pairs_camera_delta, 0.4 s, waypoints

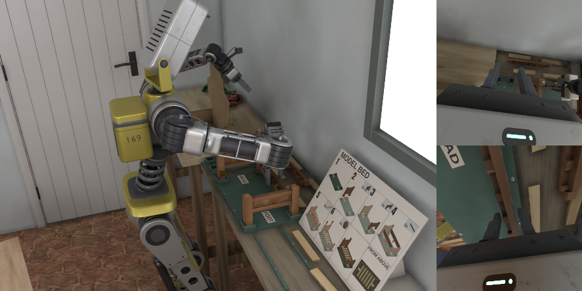R 212 132 1708, 6 90 44, 96 -17 22, 36. L 119 -242 1872, 68 60 43, 19 42 -89, 38. Base. Camera 933, -6 -90 -44

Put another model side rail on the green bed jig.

R: position x=-1 y=-23 z=-12 rotation rx=+0.4 ry=+0.8 rz=+0.5 | L: position x=+22 y=+18 z=-4 rotation rx=-1.5 ry=-8.5 rz=-0.7 | base forward=+0 left=+0 turn_left=+0.0
